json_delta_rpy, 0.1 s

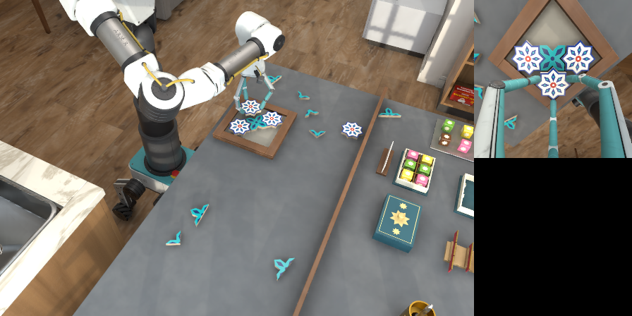R 415 25 54, 1 0 -100, -96 -27 -1, 62, tips 0 -36 199, 32 19 199, -33 20 200. Base. Camera 824 -864 967, -29 56 -78, 89 46 0

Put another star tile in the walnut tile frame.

{"arm": {"position": {"x": -0.3, "y": -0.5, "z": -1.0}, "grip": 0.27}}
